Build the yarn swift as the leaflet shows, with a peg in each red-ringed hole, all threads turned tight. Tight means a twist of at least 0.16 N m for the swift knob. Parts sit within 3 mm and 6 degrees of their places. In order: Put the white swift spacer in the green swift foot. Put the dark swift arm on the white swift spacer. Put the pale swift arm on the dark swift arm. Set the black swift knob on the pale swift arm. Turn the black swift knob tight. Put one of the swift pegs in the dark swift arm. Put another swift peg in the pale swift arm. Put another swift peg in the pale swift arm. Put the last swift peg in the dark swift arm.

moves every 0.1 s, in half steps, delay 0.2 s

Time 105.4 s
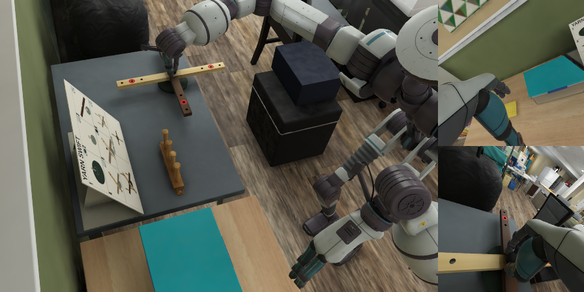C551 R471778573499600498521502598021t518537652i534575654m508581654e559714615 L571713345501600500582499557119t522514652i530370654m506370654e673735332

R499496503501544497500e477466465
R499496503501534497500
R499496503501520497500e491486484
hold
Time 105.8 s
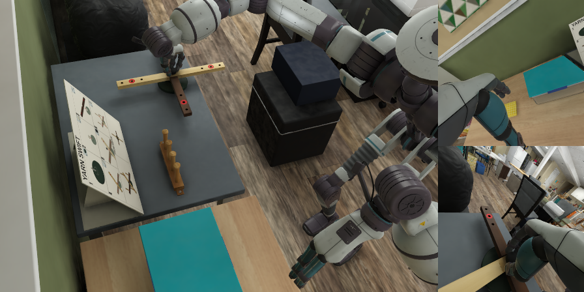C551 R471778573499600499554501584021t519538652i534576654m509581655e553707606 L571713345501600500582499557119t522514652i530370654m506370654e673735332

hold
hold
R500500500500500500500
hold
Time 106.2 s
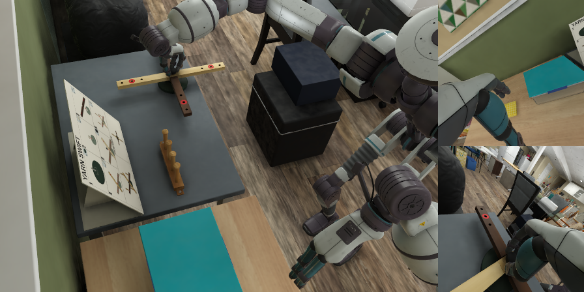C551 R471778573500600499558501581021t519537653i534576654m509581655e552705605 L571713345501600500582499557119t522514652i530370654m506370654e672735332

hold
hold
R500500500500500500500
hold
hold
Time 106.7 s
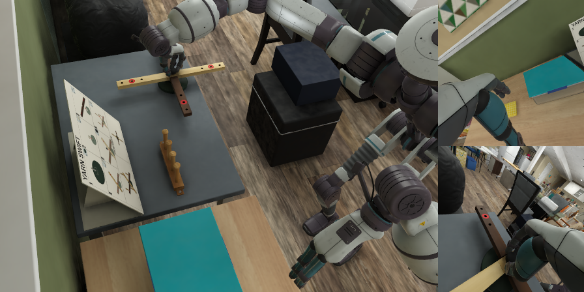C551 R471778573499600499558501581021t520538653i534576654m509581655e552705605 L571713345501600500582499557119t522514652i530370654m506370654e672735332

hold
R498498501501500497500t506523493i498490497m499488495
R499496503501498497500t503511497i499495499m500494498
R499496503501492497500t499500500i500500499m501500500
R499498503502484499500t499499500i500500499m500501500
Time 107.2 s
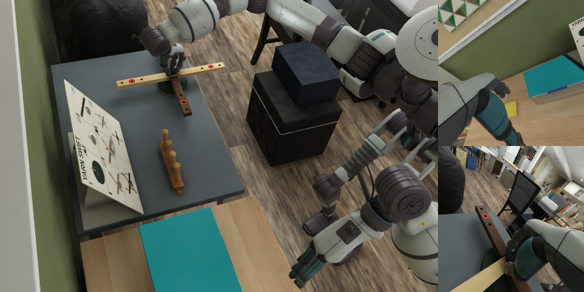C551 R471778573500600499558501581021t520538653i534576654m509581654e552705605 L571713345501600500582499557119t522514652i530370654m506370654e672735332

R498498501500464500500i500501500m500501500e513520521
R499498498500446500500t501500499
R500500500500434500500t501499499i500502500m500501499e531538545
R499498498500434500500t500495500i500506500m500505499
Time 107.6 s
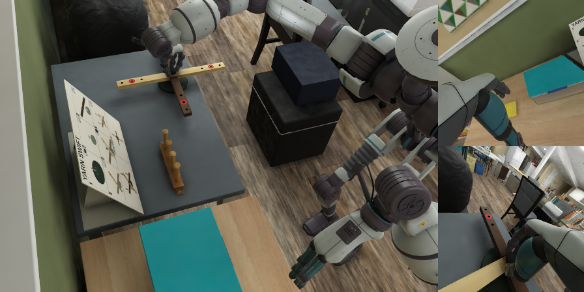C551 R471778573501600500547500588025t520535653i534578654m509583655e553706606 L571713345501600501582499557119t522514652i530370654m506370654e672735332

R500500500500452500500
R501500497499472503500t501496501i499505500m500502500
R502502499499488503500t501499500m500499500
R500502500500496500500t501500500
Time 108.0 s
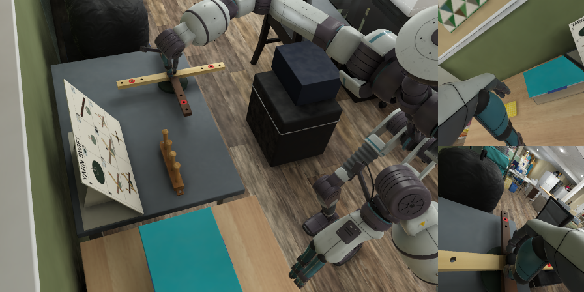C551 R470777573501600500507500600034t520531653i534583654m509587654e559712614 L571713345501600501582499557119t522514652i530370654m506370654e672735332

hold
R500500500500500500500
Rt500501500m500499500
Rt500504500i500497500m500496500
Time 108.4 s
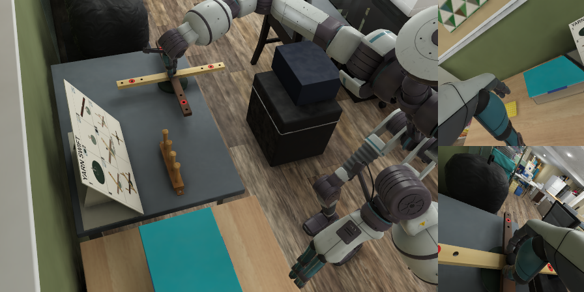C551 R470777573500600500501500600036t521530653i533585654m509586654e560713615 L571713345501600500582499557119t522514652i530370654m506370654e672735332

Rt500508500i500493500m500492500
R500502500500502500500t500506500m500494500
R500502500500504500500t501504499i500499500m500499499
R500500500500510500500t501513496i499498499m500495497
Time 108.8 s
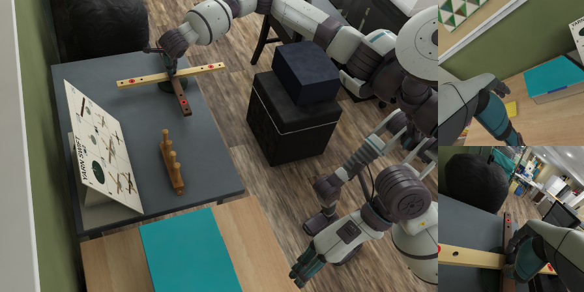C551 R471777573500600500501500600029t521534653i533582654m509583654e560713616 L571713345501600500582499557119t522514652i530370654m506370654e672735332

R498500501500520500500t502523492i499493497m500490495
R499500503500538500500t502520494i499494498m500490497
R499500503500556500500t502520494i499495498m499489496e472480465
R501500504500566500500t502521494i499494499e465464454
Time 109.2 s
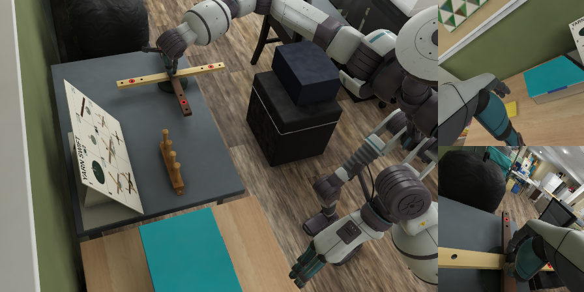C551 R471778573500600500509500600023t522537652i533578653m509582654e559713614 L571713345501600500582499557119t522514652i530370654m506370654e672735332

R501498504502566499500t502523493i499492498m499487495e469456455
R501498502502546499500
R501498502500524500500
R501498502500508500500t501519494i499494498m500488496
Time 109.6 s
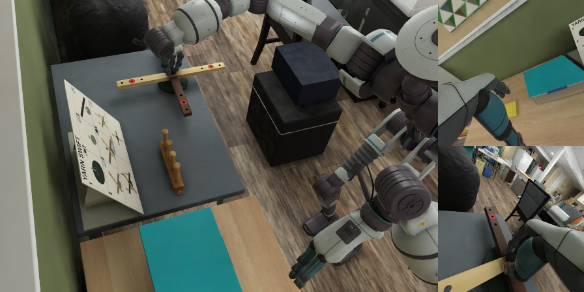C551 R471778573500600500549500587022t522538652i533578653m508582654e553707606 L571713345501600500582499557119t522514652i530370654m506370654e672735332

Rt500516496i500496499m500490497
Rt500519494i500495498m500489496
R500500500500500500500t501522493i499493498m499488496
Rt500518495i499495499m500490497
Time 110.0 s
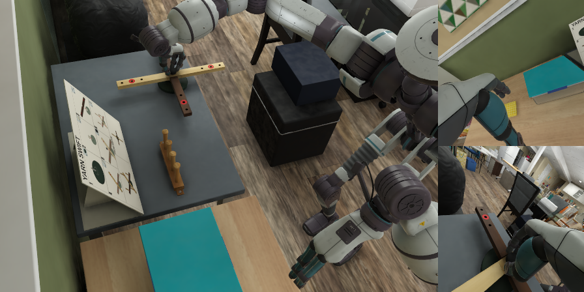C551 R471777574500600500558500581022t522537653i533577653m509582654e552706604 L571713345501600500582499557119t522514652i530370654m506370654e673735332

Rt500506499i500499500m500497499
R501500502500498500500t500499500i500501500m501500500
R500500500500492500500t500499500m500501500
R500500500500484500500i500501500
R499502498499464498500t500500499i500502500m500501500e515514521
R499502498499444498500t500498500i500503500m500503500e523530535
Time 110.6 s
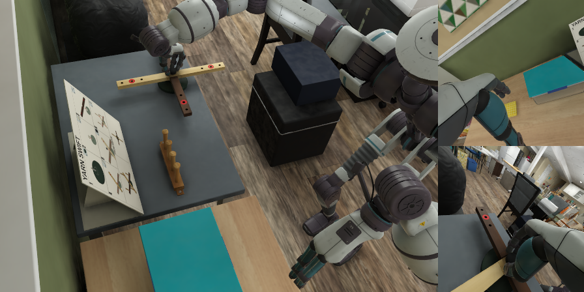C551 R471777574500600500557500582025t522535653i533578653m509583654e552706605 L571713345501600501582499557119t522514652i530370654m506370654e672735332

R502500499500434500500t500497500m500503499
R502498499500436500500i500501500
R501498497498452501500t500498500i500501500m500499500
R499500498499472503500i500502501
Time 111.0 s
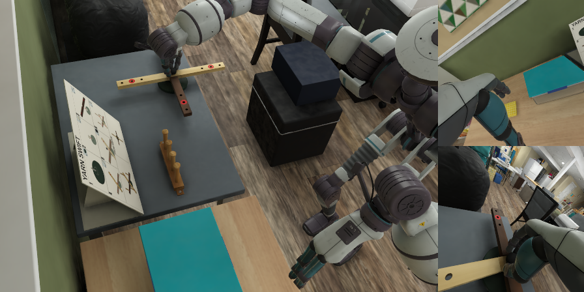C551 R470778573501600500526500597030t522534653i533581653m509586654e556710611 L571713345501600501582499557119t522514652i530370654m506370654e672735332

R499502498501488502500t499498501i500503501m500499501
R500502500500496500500i500503501
hold
hold
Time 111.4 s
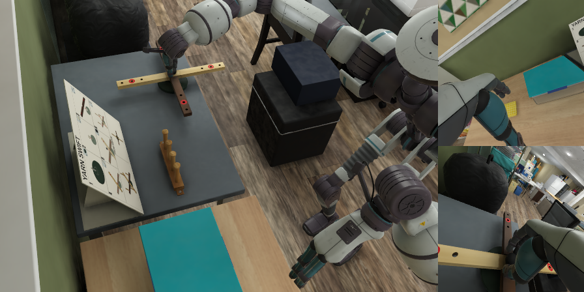C551 R471777573500600500502500600033t522531653i533583654m509585654e560712615 L572713345501600501582499557119t522514652i530370654m506370654e672735332

Rt500503500i500498500m500498500
Rt500507500i500495500m500495500
R500500500500502500500i500495500m500495500
R500500500500504500500t500506500i500495500m500495500
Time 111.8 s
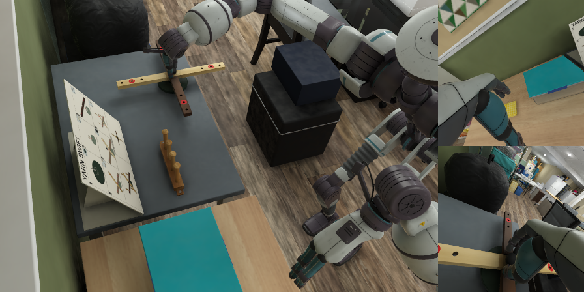C551 R471777573500600500501500600034t521531654i533585655m509585655e560713616 L571713345501600500582499557119t522514652i530370654m506370654e672735332

R500500500500510500500t500502499i500498500m500499499
R498500501500518500500t501511497i500496499m500494498
R498500501500538500500t502521493i499492497m499490495
R501500502500556500500t503528490i498489496m499486494
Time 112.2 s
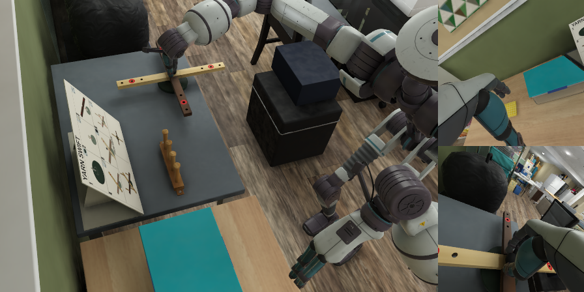C551 R471777573500600500505500600025t521535654i533579655m509582655e560712615 L571713345501600500582499557119t522514652i530370654m506370654e672735332

R501500502502568499500t503527491e467470456
R501498502502566499500e469460455
R501496502502546499500t502525492i499491497e479464467
R501496502500524500500m499486495
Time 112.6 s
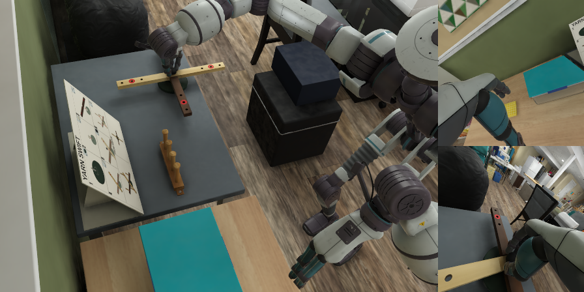C551 R470778573500600499539500592021t522538653i533576654m509581654e554710609 L571713345501600500582499557119t522514652i530370654m506370654e672735332

Rt501523493i499492498m500487496
Rt500517495i499495498m500489496
Rt501519494i499494498
Rt501518495i499495498
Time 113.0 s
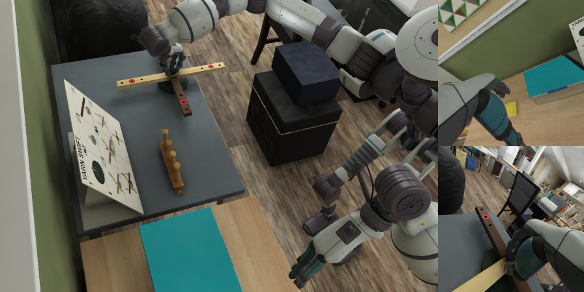C551 R470778574500600500559500581021t522538653i533576654m509582655e552705604 L571713345501600500582499557119t522514652i530370654m506370654e672735332

Rt500513496i499496499m500492497
Rt500504499i500499500m500497499
R502498499500498500500t500499500i500501500m500501500
R502498499500492500500
R500500500500484500500i500501500m500501500
R499500498500464500500t499500500m500501500e513520521
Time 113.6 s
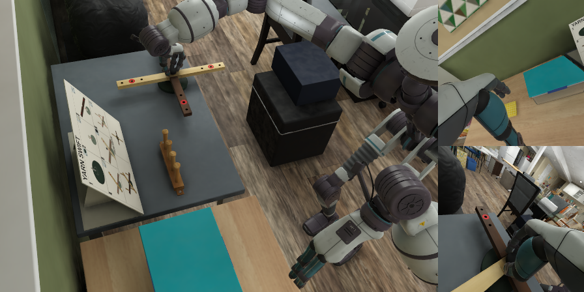C551 R471778574500600500558500582025t522535653i534578654m509583655e552705604 L571713345501600500582499557119t522514652i530370654m506370654e672735332

R499500498500444500500t499498500i500503500m500503500
R500500500500434500500t499495500i500505500m500504500e531538545
R501500497500436500500i500506501
R502502499500452500500m500500499
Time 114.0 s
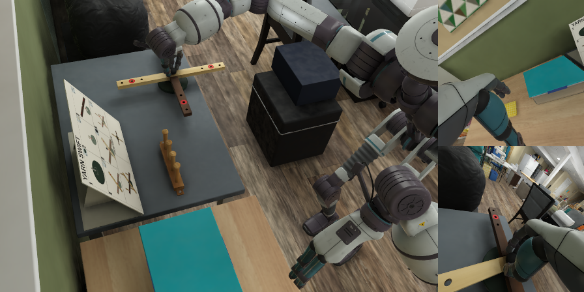C551 R470777573500600500531500595029t522534653i534580654m509585655e554708609 L571713345501600501582499557119t522514652i530370654m506370654e672735332

R499500498500470500500
Ri500501500
Rm500499500
hold
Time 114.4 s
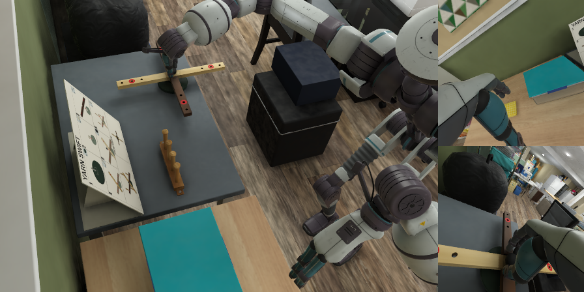C551 R470777573501600500501500600035t521530653i534585655m509587654e560713615 L572713345501600501582499557119t522514652i530370654m506370654e673735332

hold
Rt500502500i500498500m500499500
Rt500505500i500494500m500496500
R500500500500502500500m500492500
R500500500500504500500t500504500i500494500m500496500
R500500500500510500500t500500499i500499500m500500499
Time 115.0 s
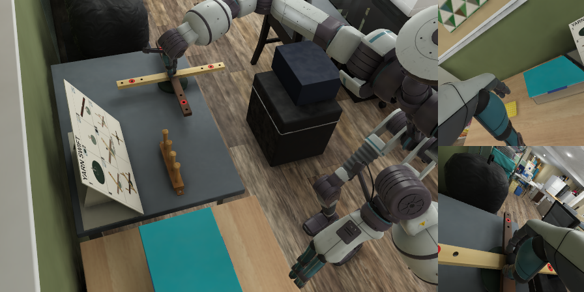C551 R470777573501600500502500600031t521532653i534583655m509584654e560713615 L571713345501600500582499557119t522514652i530370654m506370654e673735332

R500500500500518500500t501510497i499496498m500496498
R501500502501538502500t502519495i499492497m499491497
R501500502501556502500t502525492i498489496m499487495e472480465
R501500502500566500500e467462456
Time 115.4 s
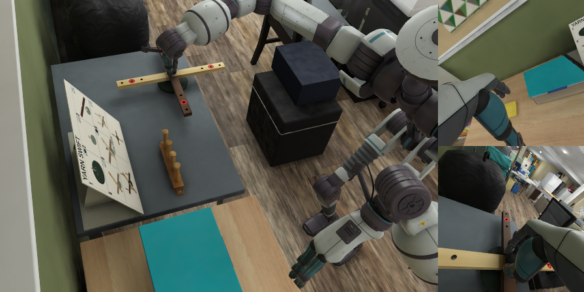C551 R471777573501600500509500600025t522535653i533578654m509583654e559712614 L571713345501600500582499557119t522514652i530370654m506370654e673735332

R501498502500564500500t502524492m500487495e470460457
R501498502502546499500i499490497
R500498500501524497500e488488481
R500500500499508498500t501521494i499492498m499488496
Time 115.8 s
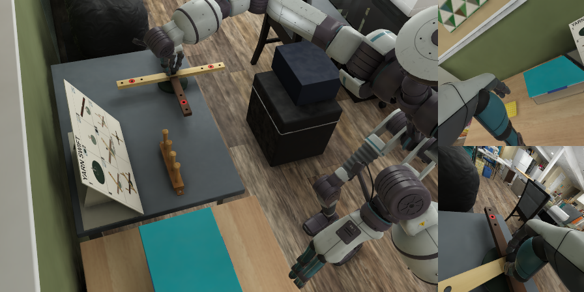C551 R470778574500600500549500587021t522537652i533576653m509582654e553707607 L571713345501600500582499557119t522514652i530370654m506370654e672735332

Rt500515496i499495499m499491497
hold
R500500500500500500500
Rt500512497i499496499m500493498
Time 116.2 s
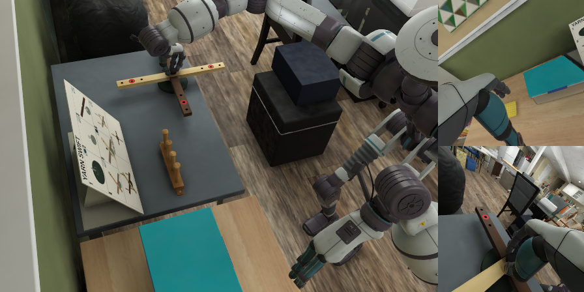C551 R471777574500600500558500581022t522537653i533576654m509582654e551705604 L571713345501600500582499557119t522514652i530370654m506370654e672735332

Rt500504499i500498499m500497499
R502500499500498500500t500499500i500501500m500501500
R500500500500494500500
R500500500500484500500i500501500m500501500
R499502498500464500500t500499500i500501500m500501500e516522524
R501500497500444500500t500497500i500503500m500503500
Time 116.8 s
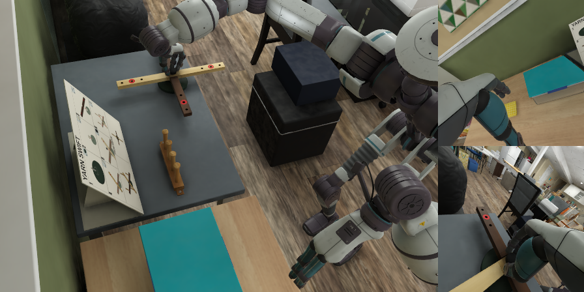C551 R471777574500600500556500583025t522535653i534578654m509583654e552705605 L571713345501600500582499557119t522514652i530370654m506370654e672735332

R500500500500438500500t500496500i500504500m500504500e530534543
R499498498498442501500i500503500m500502500
R500502500500462500500i500504500
Rt499499500m500498500
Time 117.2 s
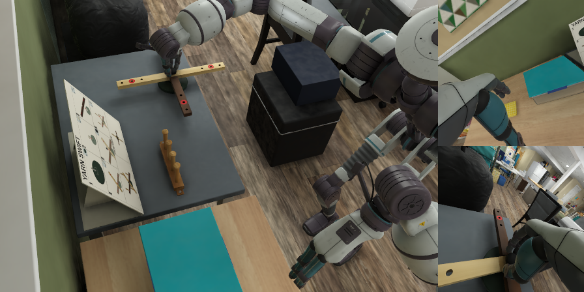C551 R470777573501600500521500598032t522532653i534581654m509587655e556710610 L571713345501600501582499557119t522514652i530370654m506370654e672735332

hold
Ri500502501m500499500
Rt500501501i500500501m500498500
Rt500504500i500496500m500495500
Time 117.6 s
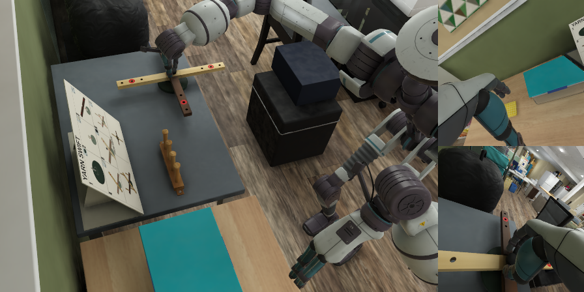C551 R470778573501600500510499600034t521531653i534585654m509586655e558712614 L571713345501600501582499557119t522514652i530370654m506370654e672735332

Rt500508500i500494500m500495500
R500500500498502501500t500505500i500494500m500495500
R500500500500504500500t500499500i500495500m500500499
R500500500500510500500t500504499i500498499m500496499
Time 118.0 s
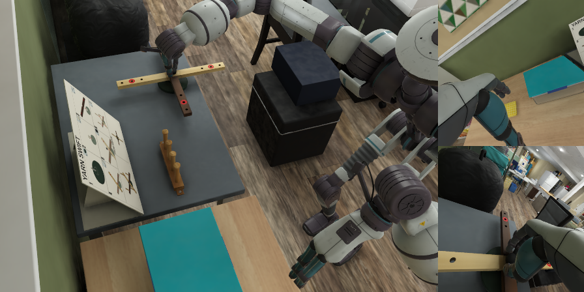C551 R471778573500600500510500599027t521534653i534581655m509582655e558712614 L571713345501600500582499557119t522514652i530370654m506370654e672735332

R500500500500518500500t501515496i499495498m500492497
R500500500500538500500t502525492i498491496m499487495
R501500502500556500500t503526492i498490497m499486495e472474463
R501498502500562500500m499486495e470456457
